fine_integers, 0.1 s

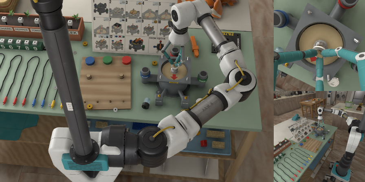R 578 -307 156, -4 4 -100, -7 -100 -3, 8, tips 0 -12 197, 9 6 197, -6 5 197. Base. Camera -456 -204 1411, 57 4 -82, 4 -100 -2
57791,-30685,15564,-31040,1023,564,761,0,-1179,19707,900,614,19746,-648,457,19677,0,0,0

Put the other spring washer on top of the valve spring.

57816,-30634,15621,-31040,1014,578,0,0,-1173,19745,853,566,19700,-605,414,19634,-2,-14,1
